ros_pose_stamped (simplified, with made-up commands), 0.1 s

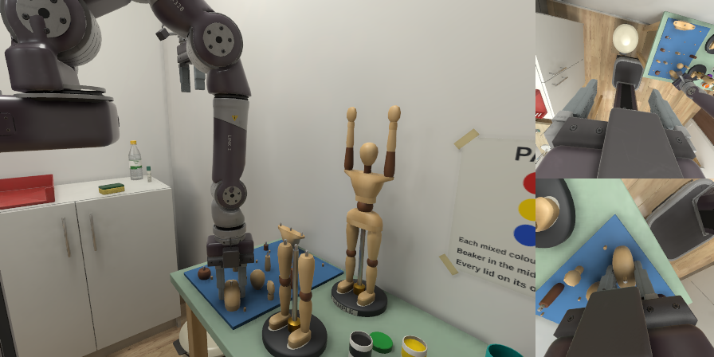R 305 -264 31, 0 0 -100, -88 48 0, 34. L 400 104 490, 0 0 -100, 0 -100 0, 94. Base. Camera 24 -757 400, 60 77 -21, 79 -61 0
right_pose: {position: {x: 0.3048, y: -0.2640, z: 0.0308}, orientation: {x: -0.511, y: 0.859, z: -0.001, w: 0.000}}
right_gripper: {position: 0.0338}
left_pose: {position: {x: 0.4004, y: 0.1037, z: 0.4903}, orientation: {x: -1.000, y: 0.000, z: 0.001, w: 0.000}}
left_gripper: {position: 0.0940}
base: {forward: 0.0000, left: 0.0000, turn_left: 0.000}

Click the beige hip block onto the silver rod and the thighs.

right_pose: {position: {x: 0.3046, y: -0.2640, z: 0.0320}, orientation: {x: -0.511, y: 0.859, z: -0.001, w: 0.000}}
right_gripper: {position: 0.0240}
left_pose: {position: {x: 0.4005, y: 0.1039, z: 0.4902}, orientation: {x: -1.000, y: 0.000, z: 0.001, w: 0.000}}
base: {forward: -0.0002, left: -0.0001, turn_left: 0.000}
